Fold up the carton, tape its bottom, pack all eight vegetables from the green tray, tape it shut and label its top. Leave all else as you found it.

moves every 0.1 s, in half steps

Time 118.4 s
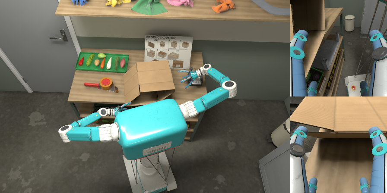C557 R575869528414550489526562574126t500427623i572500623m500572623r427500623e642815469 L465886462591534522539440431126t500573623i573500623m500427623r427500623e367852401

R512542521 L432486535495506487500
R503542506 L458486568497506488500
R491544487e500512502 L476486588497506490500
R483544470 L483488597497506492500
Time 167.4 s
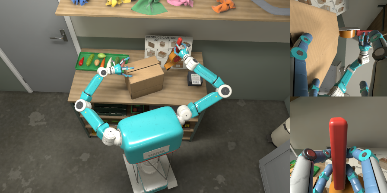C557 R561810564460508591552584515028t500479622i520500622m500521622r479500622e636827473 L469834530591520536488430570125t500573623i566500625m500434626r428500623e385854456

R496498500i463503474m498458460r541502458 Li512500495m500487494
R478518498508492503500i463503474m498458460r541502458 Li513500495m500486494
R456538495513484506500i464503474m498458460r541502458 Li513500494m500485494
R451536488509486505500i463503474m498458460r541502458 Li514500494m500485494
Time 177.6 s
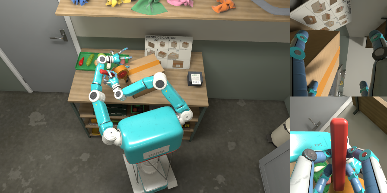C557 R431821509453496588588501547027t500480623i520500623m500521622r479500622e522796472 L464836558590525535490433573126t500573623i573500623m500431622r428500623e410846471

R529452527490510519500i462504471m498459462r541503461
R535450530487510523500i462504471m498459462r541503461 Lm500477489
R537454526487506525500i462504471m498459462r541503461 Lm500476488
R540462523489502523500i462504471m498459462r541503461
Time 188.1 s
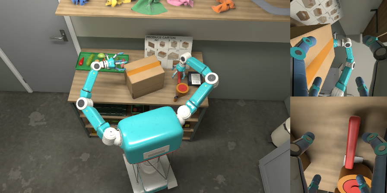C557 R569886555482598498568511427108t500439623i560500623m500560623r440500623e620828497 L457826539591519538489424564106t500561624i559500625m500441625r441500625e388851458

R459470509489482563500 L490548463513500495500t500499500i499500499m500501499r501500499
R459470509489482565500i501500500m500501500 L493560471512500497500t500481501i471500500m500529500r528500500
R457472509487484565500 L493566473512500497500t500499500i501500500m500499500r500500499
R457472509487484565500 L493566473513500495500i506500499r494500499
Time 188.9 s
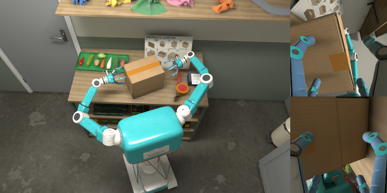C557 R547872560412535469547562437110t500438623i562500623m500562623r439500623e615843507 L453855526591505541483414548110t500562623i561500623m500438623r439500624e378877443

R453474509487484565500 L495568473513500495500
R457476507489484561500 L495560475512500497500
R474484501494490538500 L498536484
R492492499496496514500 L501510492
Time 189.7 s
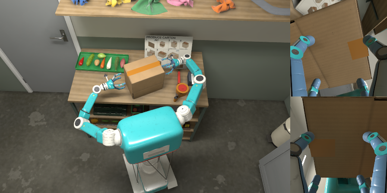C557 R540868561409500459529571436110t500438623i562500623m500562623r439500623e606856514 L452866523591500541482411542110t500562623i561500623m500438623r438500623e378889437

R477498487 L527496507
R456496479 L548498518500502500500
R458498479 L548496520
R470498484 L535498514
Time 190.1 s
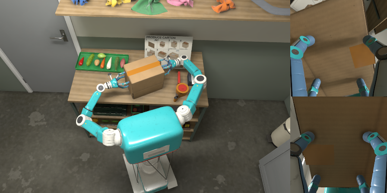C557 R533868558409500459529571435110t500438623i562500623m500562623r439500623e606855513 L460865526592500540482411542110t500562623i561500623m500438623r438500623e381889442

R483496488 L517498506
R495494493 L506494501
R494480495500500500500 L506480499r504500501
R494466495e500476498 L506466499
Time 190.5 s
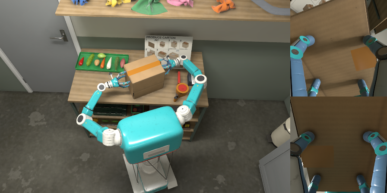C557 R532866558408500460529571435110t500438623i562500623m500562623r439500623e607855513 L461864526592501540482411542111t500562623i561500623m500438623r436500623e382888443

R495460493494500497500r499500501e502474496 L506460499496498498500r505500501
R495462493487500494500 L504462498489498493500m500501501
R495466493477500491500 L504464500477498489500r506500501
R495466493469500486500i499500500 L506466501467498486500m500502501
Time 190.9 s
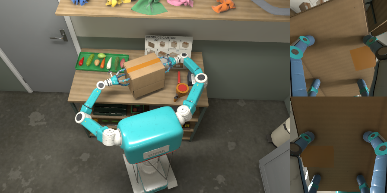C557 R532859557408500460532560427110t500438623i562500623m500562623r439500623e607850513 L461856526592500540478418552112t500562623i561500623m500437623r436500623e381883445

R495474491460500481500 L506474499458498481500r506500501
R495484491450500478500 L504484498448498476500m500503501
R493492493443502473500r499500500 L504490500441498473500r507500502
R495494491437502471500i498500501 L504494498435500470500m500504501
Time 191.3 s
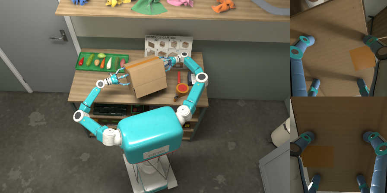C557 R532857557408500460539522410111t500438623i562500623m500562623r438500623e608847512 L461854526592500539466449579112t500562623i562500623m500436623r438500623e378877445

R495496489431502470500i499500501e502480496 L504496496429500468500
R495496489425502467500 L504496498423500467500
R495494491421500465500 L506494499419500465500m500504500
R493496491417500464500m500499501 L506496497417500464500m500505500
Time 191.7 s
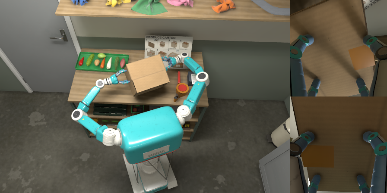C557 R532857556408500461536461415111t500438623i562500623m500562623r438500623e608844511 L461854526592500539462509592111t500562623i563500623m500438623r440500623e377871444

R493496489415502464500i499500500 L504496496415500464500
R493496487415502464500r500500499e500478496 L504496496415502464500
R495502489415502464500e498478496 L506500497415502464500i497500501
R493510491415502464500 L506508497415502464500i496500501m500502501r502500500
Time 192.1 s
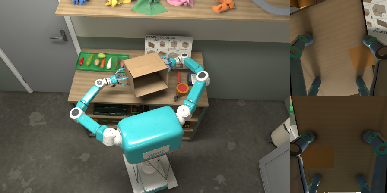C557 R532858555408499462518412457111t500438623i562500623m500563623r438500623e608840510 L460855526593500538473570566108t500562623i564500623m500440623r440500624e375865443

R495514491417502464500 L507512495417502464500m500501501
R495516489419502465500m500497501 L507514495419502467500i495500501r501500500
R495518489423504465500r500500501 L506516497423502467500
R495522491427504468500i498500501 L506518497427502470500i494500501m500499500r500500501
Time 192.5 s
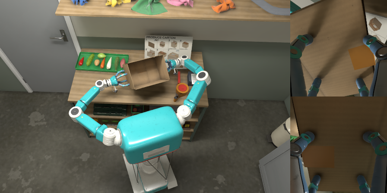C557 R532862553407499464495401514111t500438623i562500623m500563623r438500623e609839510 L460860525593500537494599514108t500562623i564500623m500441624r440500623e374861443

R493532491435502470500e494494501 L506528497435502472500
R493542491441502473500e489496505 L506536497440502477500t500499500i494500501m500498500
R495546491451502472500m500496501 L504540496445500484500r501500500
R499546494461502469500 L503540494453500493500r501500500
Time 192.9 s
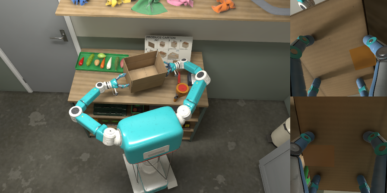C557 R532870553406501465481416550111t500438623i562500623m500563623r438500623e608839511 L459868525593503536507597475109t500562623i562500623m500439624r439500624e374860443

R501542494474502467500 L501540494459498503500i495500502
R500540496486504466500i498500500m500496500 L497540494466498512500m500499500r499500500
R502536496498502468500m500495500 L497536494476500519500i497500501
R504534498504500468500 L499534494483500524500i498500501
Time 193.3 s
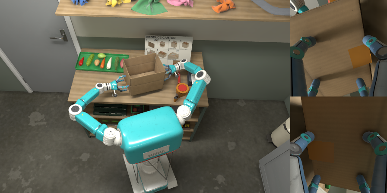C557 R534881553408519466463430561108t500438623i561500623m500560623r438500623e607838510 L457878524592519535500587452111t500561623i558500624m500437623r439500624e374854443

R502530498507500473500 L497532494489502527500m500501500
R500530498509500475500i501500500m500500501 L499530494491502525500i503500499m500502500
R500530498508498479500m500501501 L502528496492502521500i504500499
R498530498508498485500m500503501 L504528496494502515500r499500499
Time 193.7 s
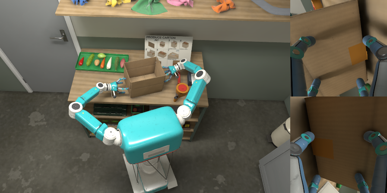C557 R536887553412534468453433558104t500438623i563500623m500555624r438500623e606836510 L455885523588533534489584447109t500561623i560500624m500439622r439500624e375847444

R494526497m500506500 L506524497m500500501
R494520495i498500501m500507500 L509520495
R494514495m500504500 L510512497m500498501
R494506497i498500501m500502500 L512502499498504504500
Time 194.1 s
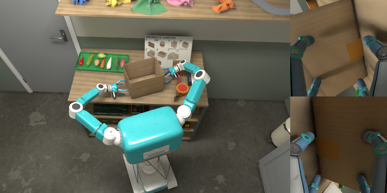C557 R536892553412536468452433557112t500438623i563500623m500563623r438500623e606837511 L455890523587536534487583446108t500561623i561500623m500440623r438500623e375849444

Lm500497501
Ri497500501m500499500
R494500497 L506496497502504504500
R508496501 L479488486507506507500
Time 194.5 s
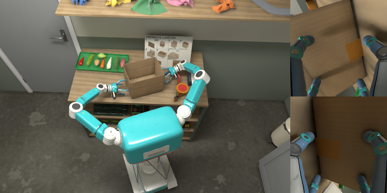C557 R536892553412536468452433557112t500438623i562500623m500563623r438500623e606838511 L454890523587536534486583447110t500561623i561500623m500438624r438500623e375848444

R523490507 L449478472515508510500m500498500
R531482510i499500500m500499500 L431474468533512514500
R529476509i501500499m500499500 L431474468548518520500m500501499
R519464506 L435476470558520525500
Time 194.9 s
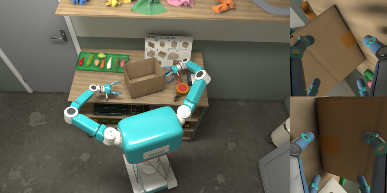C557 R541889555413537468451434557111t500438623i560500624m500562623r438500623e607837510 L442885517586537535474591468111t500561623i561500623m500437624r438500623e369847434

R510452501 L437474471561522527500
R504446496 L437474469561522527500
R502448498 L435474470561520529500
R500466498 L437474471561518531500
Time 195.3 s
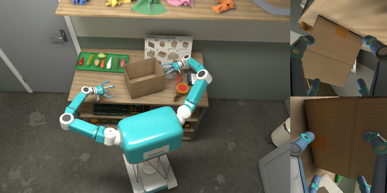C557 R543879556413538468451434557111t500438623i561500623m500562623r438500623e608833508 L428880512584537538454587516110t500561623i561500623m500438623r438500623e364848422

L437472469561518533500
L435472469558518535500
L433472468558518537500
L433472468556518539500
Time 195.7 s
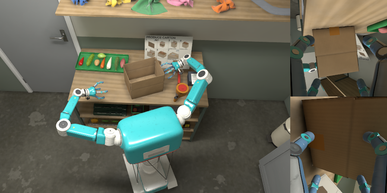C557 R542878556413538468451434557111t500438623i562500623m500562623r438500623e608832508 L412875505579540545439551561110t500561623i561500623m500438623r438500623e362847410

L433472468556518541500
L433470468554518542500
L431470466553518544500
L429470466551518544500
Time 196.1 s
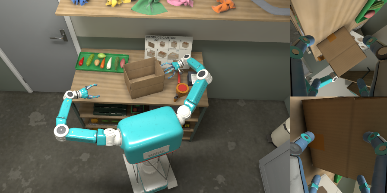C557 R542878556413538468451434557111t500438623i562500623m500562623r438500623e608832508 L396869498573544552440503580110t500561623i561500623m500438623r438500623e361845399

L427470466549518546500
L427470466547518550500
L427468466546518552500
L426466463544518553500
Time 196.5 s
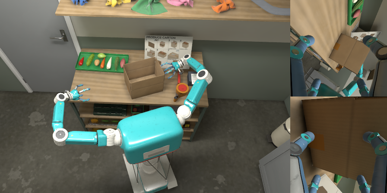C557 R542878556413538468451434557111t500438623i562500623m500562623r438500623e608832508 L380863492563549560460455580110t500561623i561500623m500438623r438500623e362840390

L424468463542518555500
L422468463538518557500
L420466463536520558500
L418464461531520560500
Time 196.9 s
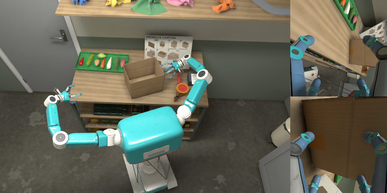C557 R542878556413538468451434557111t500438623i562500623m500562623r438500623e608832508 L362856484549555567497424565110t500561623i561500623m500438623r438500623e365836383

L414464460529522562500
L412464458527524561500
L410464458523524561500
L406462457519526563500
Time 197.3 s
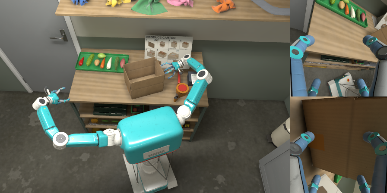C557 R542878556413538468451434556111t500438623i562500623m500562623r438500623e608832508 L342849475535561571543422546110t500561623i561500623m500438623r438500623e366834381

L404462457517528562500e493502525
L400462455513530562500
L406462457512530558500
L443478473506518537500
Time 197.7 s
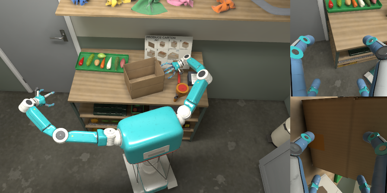C557 R542878556413538468451434557111t500438623i562500623m500562623r438500623e608832508 L321841467523566571580445525110t500561623i561500623m500438623r438500623e364835390

L481492490
R502496498
hold
hold
hold
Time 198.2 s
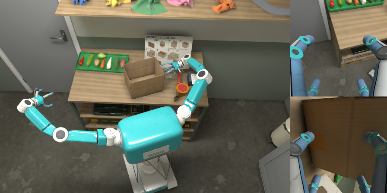C557 R542878556413538468451434557111t500438623i562500623m500562623r438500623e608832508 L320841467521567571581448525110t500561623i561500623m500438623r438500623e364835391

R500492498e510510499 L502492498
R500478498e521516496 L502478498e498492504
R502462498e525510495 L502462498e497486510
R502454498e519504494 L500456498e497476512
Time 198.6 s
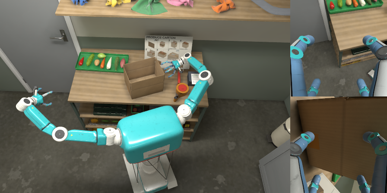C557 R542872556413538468450434556111t500438623i562500623m500562623r438500623e612834507 L321836466521567571581448525110t500561623i561500623m500438623r438500623e363833392

R500458498e514502498 L498458498e497472510
R500472498498500502500e510506499 L500472500e497478506
Re508516501 Le498494500
R500498500
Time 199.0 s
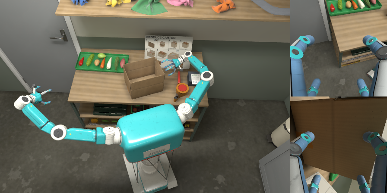C557 R543868556413537468451434557111t500438623i562500623m500562623r438500623e614836507 L320831467521567571581448525110t500561623i561500623m500438623r438500623e363829393

hold
hold
hold
B500500499
B500500494
